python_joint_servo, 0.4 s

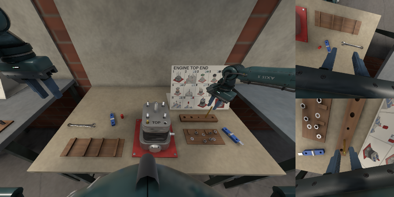R joints 109 54 -125 83 -76 72 85, 509 -370 124, 0 0 -100, 87 49 0, 23. L joints 107 70 -80 111 106 -112 43, 377 332 315, -1 -1 -100, 3 100 -1, 40. Torso joints 352. Base. Head 0 41. Camera 113 0 527, 75 0 -66, 0 -100 0
right.servo_j([1.898, 0.941, -2.180, 1.456, -1.329, 1.260, 1.481])
right.gripper.move(0.023)
left.servo_j([1.871, 1.221, -1.399, 1.934, 1.857, -1.954, 0.750])
left.gripper.move(0.040)
torso.move(0.352)
base.move(0.000, 0.000, 0.000)
head.move(-0.001, 0.719)

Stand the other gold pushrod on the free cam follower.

right.servo_j([1.889, 0.942, -2.181, 1.456, -1.333, 1.250, 1.478])
